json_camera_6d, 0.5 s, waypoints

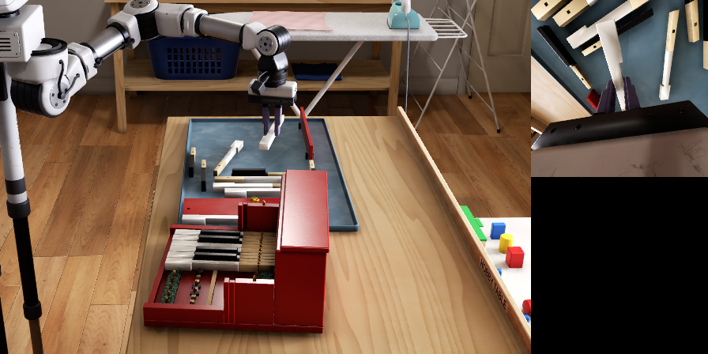R 16 -116 2079, -1 91 41, -98 -9 18, 15. Base. Camera 843, 1 -91 -40
{"arm": {"position": [0.016, -0.116, 2.079], "rotation": [-0.198, 0.397, -0.896, -0.980, -0.090, 0.176], "gripper": 0.015}, "base": [0.000, 0.000, 0.000]}

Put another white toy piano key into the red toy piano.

{"arm": {"position": [-0.064, -0.101, 1.894], "rotation": [-0.726, 0.266, -0.634, -0.687, -0.301, 0.661], "gripper": 0.009}, "base": [0.000, 0.000, 0.000]}
